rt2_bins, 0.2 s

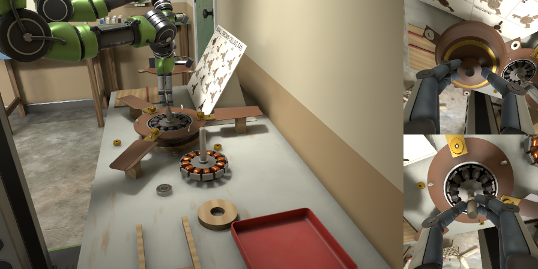R 432 28 136, 0 -2 -100, -24 -97 2, 14, tips 0 -15 144, 12 15 146, -12 17 146. L 471 251 217, -1 4 -100, 20 -98 -4, 33, tips 0 26 145, 12 -24 147, -12 -25 146. Base. Camera 312 -995 526, 19 87 -45, 97 -23 -4

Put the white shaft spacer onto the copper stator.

0 131 113 152 128 128 128 255 128 128 128 128 128 128 128 128 128 128 128 128 128 128 128 219 128 128 128 128 128 128 128 128 128 128 128 128
